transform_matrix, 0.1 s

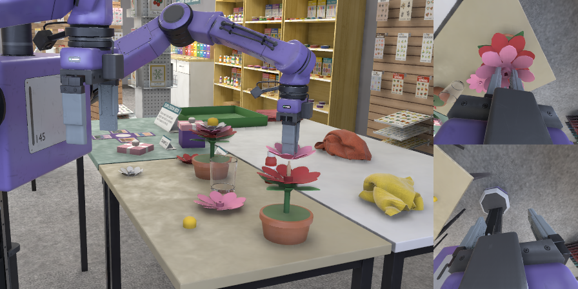R 346 -247 341, 0 0 -100, 0 -100 0, 94. L 615 221 224, 0 1 -100, -19 -98 -1, 22. Base. Camera 688 -906 486, -21 95 -22, 97 22 2
right matrix: 1.000 0.000 0.001 0.346 0.000 -1.000 0.001 -0.247 0.001 -0.001 -1.000 0.341; gripper: 0.094
left matrix: 0.981 -0.194 -0.001 0.615 -0.194 -0.981 0.007 0.221 -0.002 -0.006 -1.000 0.224; gripper: 0.022
base: 0.000 0.000 0.000

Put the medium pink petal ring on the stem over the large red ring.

right matrix: 1.000 0.000 0.001 0.345 0.000 -1.000 0.000 -0.246 0.001 0.000 -1.000 0.341
left matrix: 0.981 -0.194 0.000 0.614 -0.194 -0.981 0.005 0.221 -0.001 -0.005 -1.000 0.222; gripper: 0.019
